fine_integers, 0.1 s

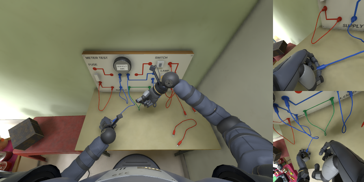R 422 0 213, -39 83 -40, 45 -21 -87, 17, tips 17 24 107, 17 69 107, 7 43 75, -10 40 66, -22 40 59. L 392 168 2, 30 -22 -93, -60 -80 0, 1, tips 18 -34 106, 19 -56 108, 7 -43 68, -10 -40 60, -21 -41 55. Base. Head 0 52. Camera 126 0 694, 62 0 -78, 0 -100 0
42181,-20,21266,-18398,-7456,746,1687,1713,2448,10660,1698,6924,10748,661,4344,7459,-970,4003,6596,-2159,3951,5933,39209,16798,238,28197,-9458,5480,79,1776,-3395,10622,1851,-5610,10807,663,-4338,6821,-977,-4011,6023,-2089,-4057,5458,0,0,0,4,9007

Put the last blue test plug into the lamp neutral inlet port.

42078,64,21259,-18396,-7459,745,1712,1715,2399,10700,1647,6948,10807,662,4346,7470,-980,4042,6612,-2141,3940,5865,39330,16511,2585,27735,-10423,5382,0,1782,-3652,10505,1951,-5160,10598,663,-4338,6519,-985,-4007,5875,-2094,-4053,5255,5,0,2,-7,9010
